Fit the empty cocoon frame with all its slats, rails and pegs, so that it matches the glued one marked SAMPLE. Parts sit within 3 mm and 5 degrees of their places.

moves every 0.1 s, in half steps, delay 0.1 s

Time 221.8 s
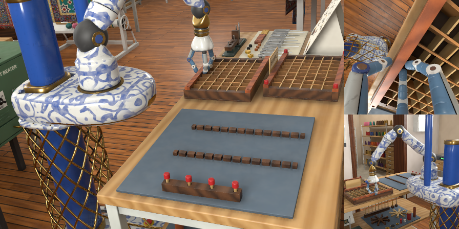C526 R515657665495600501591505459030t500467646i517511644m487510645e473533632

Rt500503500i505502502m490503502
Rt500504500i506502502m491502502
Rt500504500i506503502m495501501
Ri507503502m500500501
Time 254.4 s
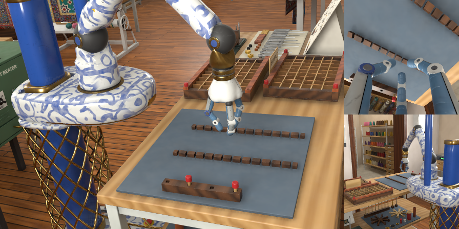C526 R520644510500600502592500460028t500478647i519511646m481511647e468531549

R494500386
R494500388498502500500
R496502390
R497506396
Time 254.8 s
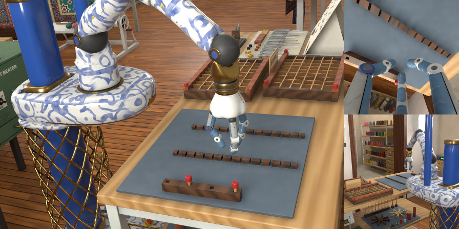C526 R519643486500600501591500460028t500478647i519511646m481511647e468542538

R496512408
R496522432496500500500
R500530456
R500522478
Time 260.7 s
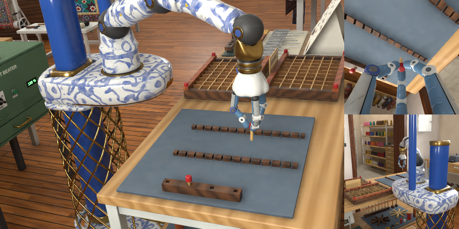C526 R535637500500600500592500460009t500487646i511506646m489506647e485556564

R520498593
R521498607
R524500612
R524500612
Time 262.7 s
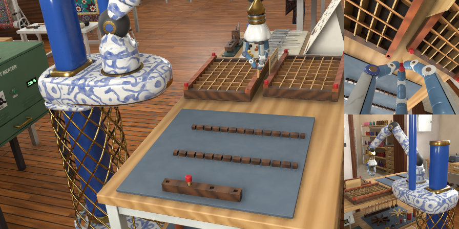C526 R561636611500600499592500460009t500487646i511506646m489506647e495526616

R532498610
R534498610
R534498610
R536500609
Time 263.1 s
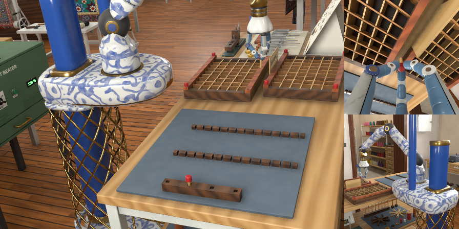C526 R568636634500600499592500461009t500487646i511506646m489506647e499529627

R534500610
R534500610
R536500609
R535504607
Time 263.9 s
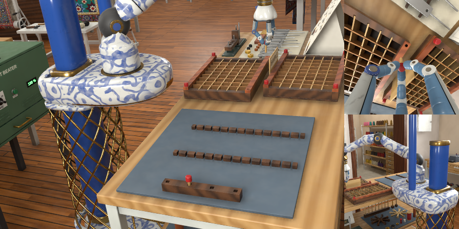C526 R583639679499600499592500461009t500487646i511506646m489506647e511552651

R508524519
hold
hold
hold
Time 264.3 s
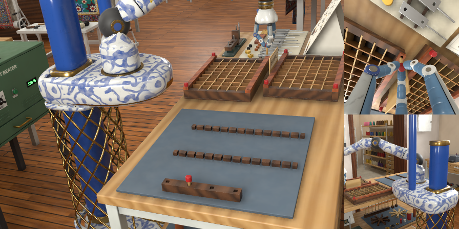C526 R584643683500600499592500461009t500487646i511506646m489506647e512555653

R500502496502502496500
R500506496503502494500m521489486
R500510496503500494500
R500512498504500496500
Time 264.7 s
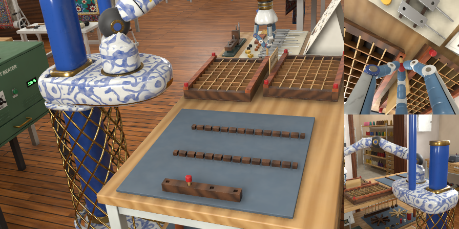C526 R584644682503600501592498460009t500487646i511506646m489506646e511553652

R500512500
R498512500
R498512502
R498512502
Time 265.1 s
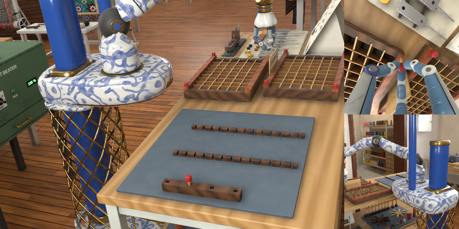C526 R584646682504600502592497460009t500487646i511506646m489506646e511553652

R498512500
R498512500
R500508500
hold
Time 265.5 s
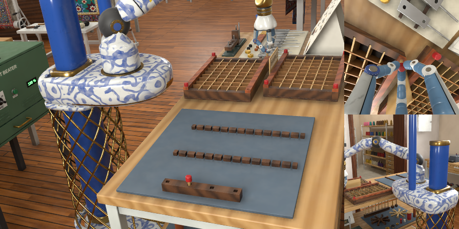C526 R583649683504600502592497460009t500487646i511506646m489506646e512554652

hold
hold
R500508500
R500518500
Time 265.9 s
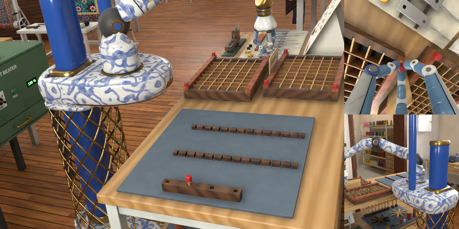C526 R584650683504600502592497460009t500487646i511506646m489506646e512554652

R500524500
R498522500
hold
R500504500
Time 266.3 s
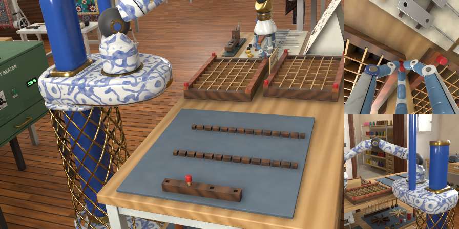C526 R583654683504600502592497460009t500487646i511506646m490506646e513556652

hold
hold
Rt500511494i485492491m516491490
Rt500504498i495497497m506497497
Rt500499500i501500500m499500500
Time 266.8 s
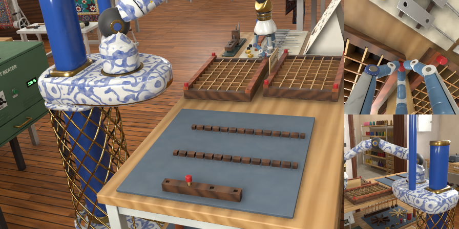C526 R583654683504600502592497460009t500487646i512506646m489506646e513556652

Rt500499500i501501500m499501500
Rt500499500i501501500m498501500
Rt500498500i501501500m497502501
Rt500495500i504503500m493504501
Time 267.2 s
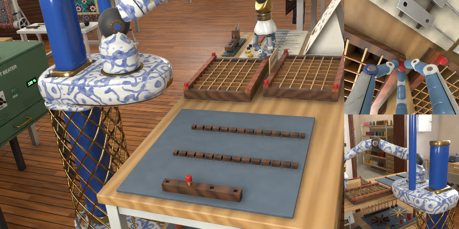C526 R583654683504600502592497460013t500485647i514507647m489506645e513556652

Rt500492499i505504499m490506501
Rt500495500i504503500m489507502
Rm490506502
Rm492505502
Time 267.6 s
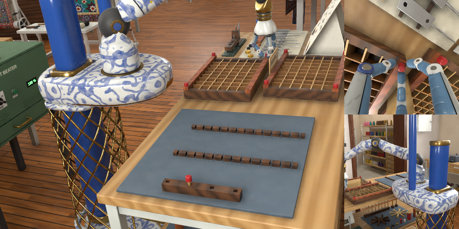C526 R583654683504600502592497460026t500478646i518510646m483510645e513556652

Rm493505502
Rm494504503
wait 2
R495476488m495503503
R488452473
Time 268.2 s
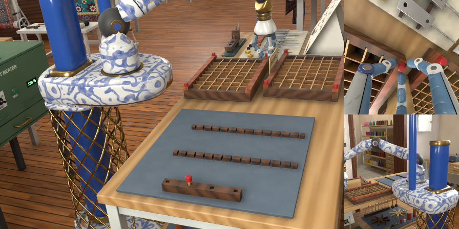C526 R583654683504600502592497460029t500478647i519511647m479512646e513556653

R477446448m501499500
R468458427m504497499
R460474409m505497498
R455486400498498502500
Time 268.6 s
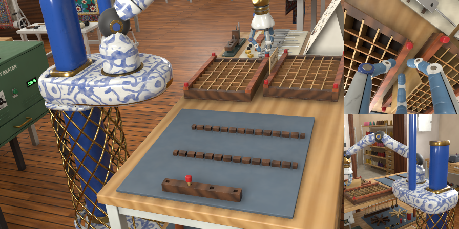C526 R578644671505600502591497460030t500478647i519511647m478512648e508544646

R453496396
R453500396
R453500398
R453498396e475468442
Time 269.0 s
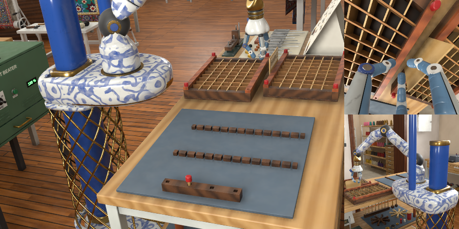C526 R568643649505600502592497461028t500478647i519511647m481511646e502532635

R455500396
R455500396498500504500
R455500400
R453500398
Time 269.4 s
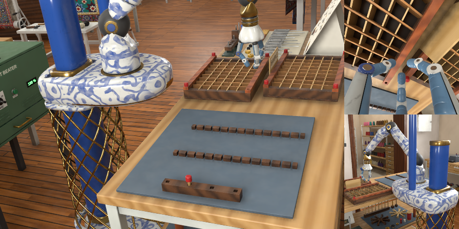C526 R557643625503600502592498461028t500478647i519511647m481511646e495525621

R453500398
R453500396
R455500398
R453500398
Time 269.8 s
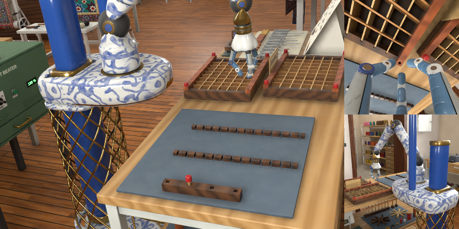C526 R548643603503600502592498461028t500478647i519511647m481511646e488522611

R455500398498500502500
R453500398
R455500396
R453500398
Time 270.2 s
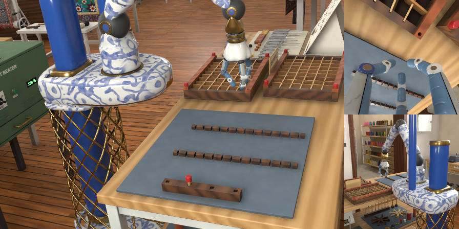C526 R539643585503600501592498461028t500478647i519511647m481511646e484521604

R453500398498502502500
R455498398
R455498398
R453500398
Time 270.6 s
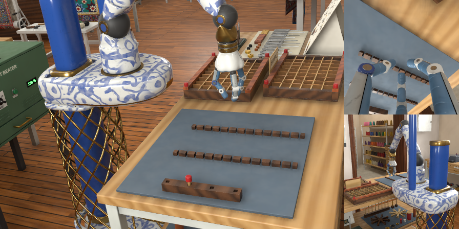C526 R528643560502600501592499460028t500478647i519511647m481511646e478522592

R453500398
R453500396498500502500
R453500398
R453500398
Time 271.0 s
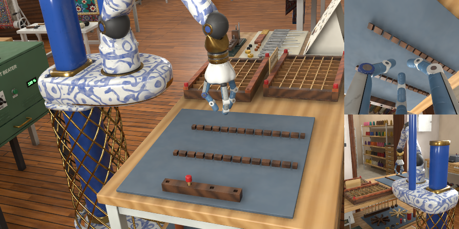C526 R519643539501600501592499460028t500478647i519511647m481511646e474526582

R453498398
R453498398
R455500398498500502500
R455500398
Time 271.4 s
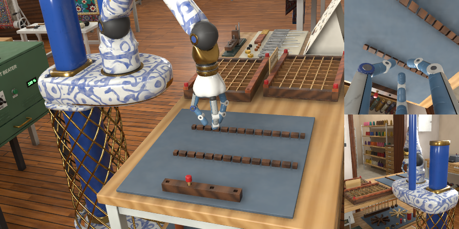C526 R510643520501600501592499460028t500478647i519511647m481511646e471530574

R455500400
R453498400
R453500398
R455502398
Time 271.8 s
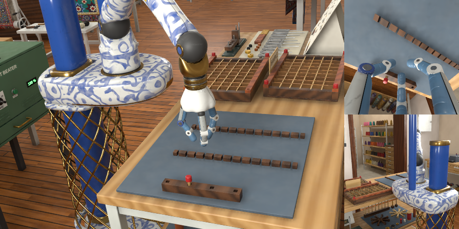C526 R500643498501600501592500460028t500478647i519511647m481511646e467540563

R458508407
R463514419
R473524440498500502500
R484530459
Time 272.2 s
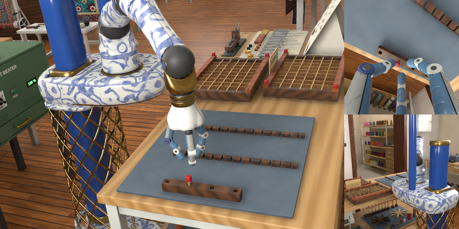C526 R491646479501600501592500460028t500478647i519511647m481511646e464559551

R494522480
R497508494
hold
hold
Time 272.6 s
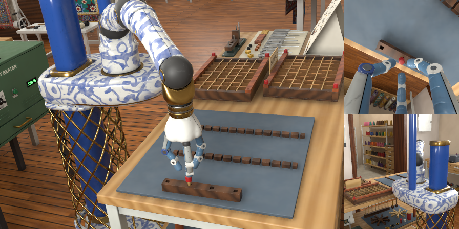C526 R490649476500600501592500461028t500478647i519511647m481511646e464564550

R502512500
R502526502498500500500
R502532502
R500528502
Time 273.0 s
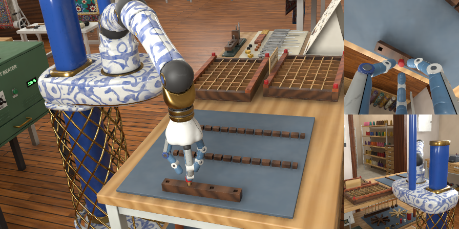C526 R491652476500600500592500461028t500478647i519511647m481511646e464564550

R500516500
R500504500
hold
Rt500503500i497499500m502499500
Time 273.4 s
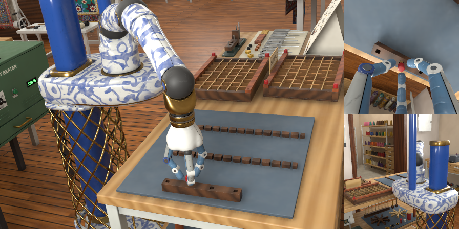C526 R491655476500600500592500460028t500478647i519511647m481511646e464566549

Rt500505500i495498500m504498500
Rt500505500i495497500
R500500500t500505500i495497500m504498500
Rt500505500i495497500m504498500
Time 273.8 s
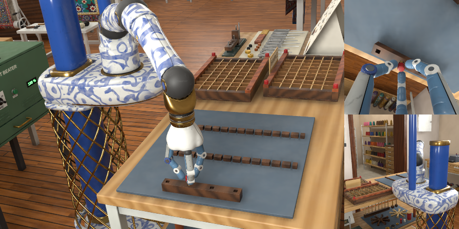C526 R491655476500600500592500460018t500483647i514508647m484509646e464566549

Rt500505500i495497500m504498500
Rt500505500i495497500m504498500
Rt500503498i496497497m503498498
Rt500508495i488493492m511493493
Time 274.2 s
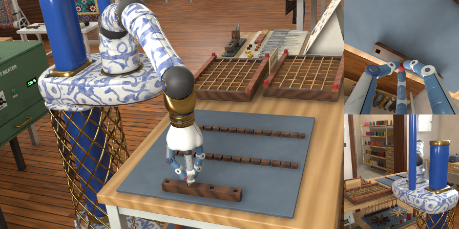C526 R491655476500600500592500460012t500487647i511506648m486508647e464566549

Rt500514492i482489487m518489488
Rt500515491i480489486m519489487
Rt500515492i481489487m519489488
hold
